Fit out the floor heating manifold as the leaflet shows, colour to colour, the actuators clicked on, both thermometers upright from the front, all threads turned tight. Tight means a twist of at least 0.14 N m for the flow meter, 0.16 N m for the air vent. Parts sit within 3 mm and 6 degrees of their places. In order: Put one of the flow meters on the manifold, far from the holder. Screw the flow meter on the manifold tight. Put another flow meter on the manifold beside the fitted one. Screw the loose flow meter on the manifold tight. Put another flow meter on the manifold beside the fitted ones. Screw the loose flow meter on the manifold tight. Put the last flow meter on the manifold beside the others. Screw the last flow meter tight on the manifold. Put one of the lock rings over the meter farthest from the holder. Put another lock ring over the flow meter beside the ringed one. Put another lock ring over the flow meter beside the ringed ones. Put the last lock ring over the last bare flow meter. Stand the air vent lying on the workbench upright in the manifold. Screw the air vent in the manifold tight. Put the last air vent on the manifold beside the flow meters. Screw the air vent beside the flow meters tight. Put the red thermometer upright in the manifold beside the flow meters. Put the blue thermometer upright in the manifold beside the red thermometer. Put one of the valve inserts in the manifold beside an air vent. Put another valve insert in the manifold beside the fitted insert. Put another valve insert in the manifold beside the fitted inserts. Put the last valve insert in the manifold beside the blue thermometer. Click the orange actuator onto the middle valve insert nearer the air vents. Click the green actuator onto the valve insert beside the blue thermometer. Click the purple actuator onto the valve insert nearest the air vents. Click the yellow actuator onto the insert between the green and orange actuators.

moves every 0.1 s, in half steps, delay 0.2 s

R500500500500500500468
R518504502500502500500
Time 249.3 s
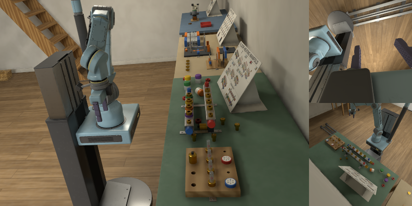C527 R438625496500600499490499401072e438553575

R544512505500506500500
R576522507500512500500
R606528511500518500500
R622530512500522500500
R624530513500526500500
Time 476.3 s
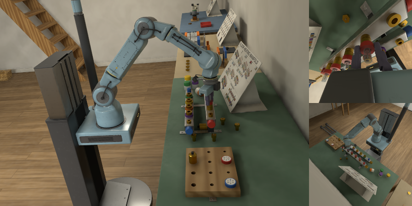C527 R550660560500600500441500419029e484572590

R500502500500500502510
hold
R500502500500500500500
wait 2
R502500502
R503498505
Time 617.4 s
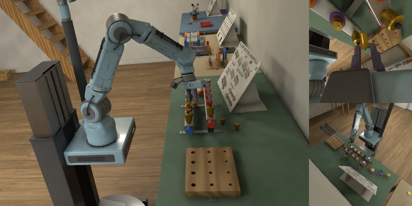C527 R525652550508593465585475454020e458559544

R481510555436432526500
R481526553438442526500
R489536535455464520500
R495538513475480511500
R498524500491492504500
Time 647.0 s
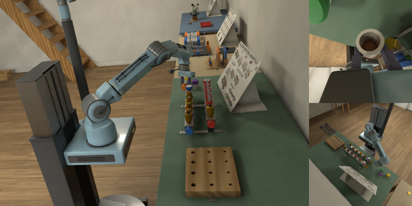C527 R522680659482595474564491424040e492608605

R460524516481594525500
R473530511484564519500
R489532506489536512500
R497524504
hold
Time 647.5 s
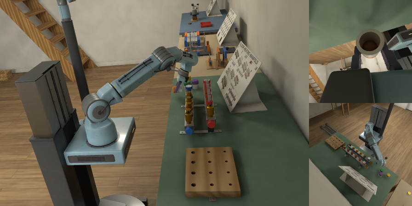C527 R512686663450586489493484402040e497615603

R498498500500502500500
hold
R500500500
hold
R500508500
R500514500
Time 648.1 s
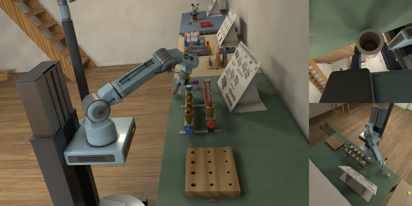C527 R512688663448585491489483402040e498617603

R502516500
R502514500
R500510500
hold
hold
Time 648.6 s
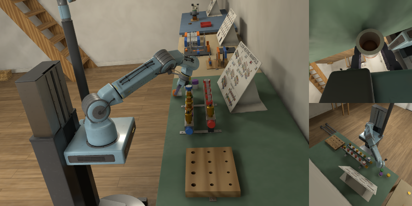C527 R512691663449585491489483402040e498619603

R500502500
R500504500
hold
hold
R500506498500500500510
R500506498500500500509
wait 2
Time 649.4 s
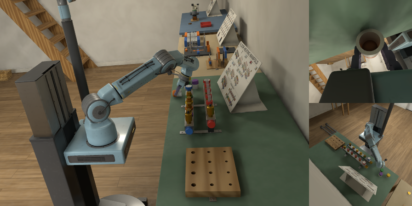C527 R512692663449586490489482402042e498619604

R500498502
R501498506
R501490506
R500474502
R500456500
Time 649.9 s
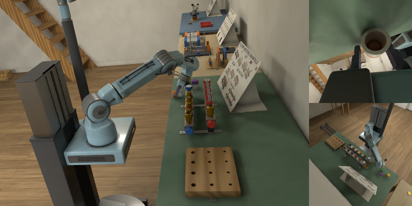C527 R512692664449585491489482402050e498620604

R500446500
R496450501501498486500e489456484
R489464502500496457500e475422474
R483476503501494435504e453396480
R479486504501492425500
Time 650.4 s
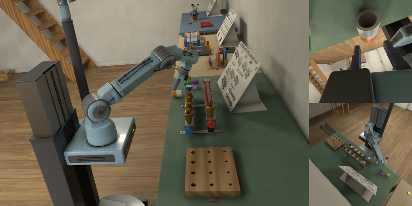C527 R512681664453588490488483402050e496612602

R483494503502492421500
R483494503503494423500
R479496502502494427500e407436534
R481500502502494431500e409458547
R491510502501496445500e431482547
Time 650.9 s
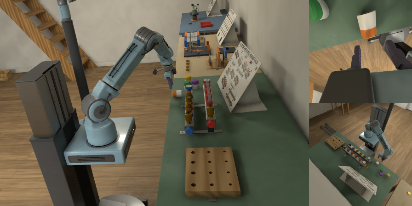C527 R507677665519598491487494401054e477586603

R506522501500498467500
R513522498499500484500
R506510499
hold
hold
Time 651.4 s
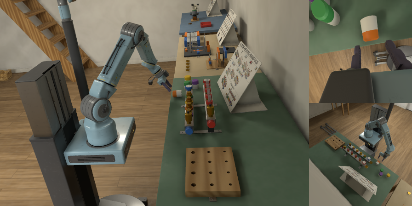C527 R506681665557582494489500401054e463582613

hold
hold
hold
R503510496
R507520493
R518530493
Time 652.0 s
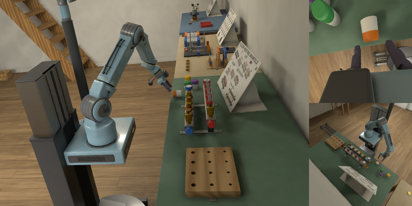C527 R506681665557582493489500401054e463582613

R524532495
R521532496
R517526495
R509516496
R503504496500500498460
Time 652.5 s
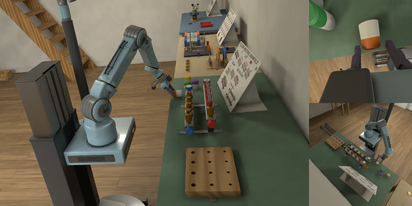C527 R511688664557582493489500401054e467586615

R500498498500500498460
R500498500500500500460
R500500500500500500460
R500500502500500500490
R500500502500500500490
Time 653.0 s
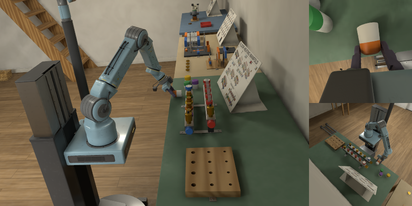C527 R512690663558581493489500401041e468587615

R500500500500500500490
hold
hold
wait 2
R500486500
R498470498502500502500
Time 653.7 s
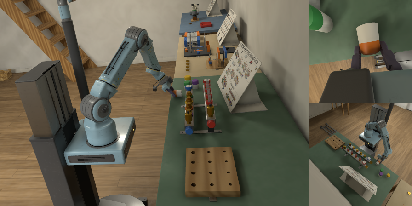C527 R512690663558581493489500401040e468588615

R492454490509506508500
R486444479515512515500
R486432458523520525500
R489426441530528535500
R495430432531532539500
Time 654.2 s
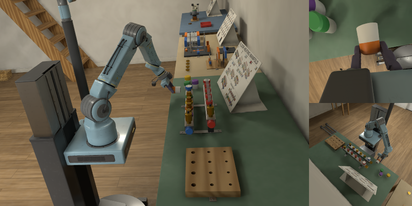C527 R510681661553585496484505401040e467580608

R502444431529532538500
R506454430527532538500e508470400
R511458425527534538500e496472409
R514458419527536538500e488476416
R519462416529538537500e485480422
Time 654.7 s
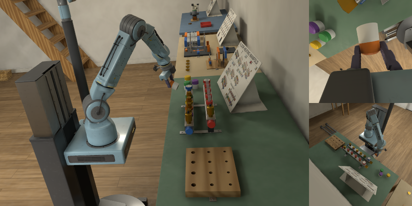C527 R509664643523597510452520414040e468567579

R524464411532542535500e480480425
R528466410533544531500e479484433
R535468409537546528500e480488439
R539472408540546522500e483492443
R544476405544548523500e491498445
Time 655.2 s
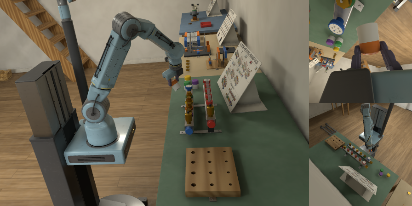C527 R514654619499594534419519445040e463561558

R553478400550550524500e508510432
R563486400550546524500
R570496408546538524500
R562510433537530520500
R543524468522518513500
